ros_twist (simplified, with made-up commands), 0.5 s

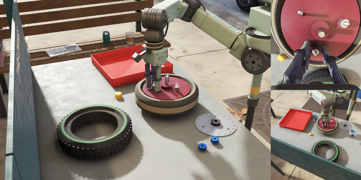R 666 -7 982, 0 0 -100, -20 98 0, 28. Camera 1036 962 1547, -25 -83 -49, -95 31 -4

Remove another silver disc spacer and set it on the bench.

twist: {linear: {x: 0.000, y: 0.000, z: 0.000}, angular: {x: 0.00, y: 0.00, z: 0.00}}
gripper: {position: 0.000}
